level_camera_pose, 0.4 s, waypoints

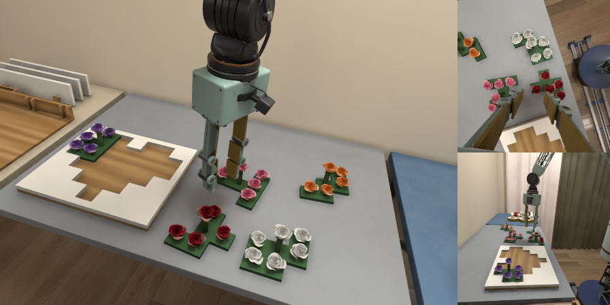R 21 444 521, -1 100 1, -70 0 -72, 58. Base. Camera 589, 5 59 80, 100 -8 0
R505611380499600501430500428058 B500500500

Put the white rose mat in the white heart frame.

R539614358500600500435500424058
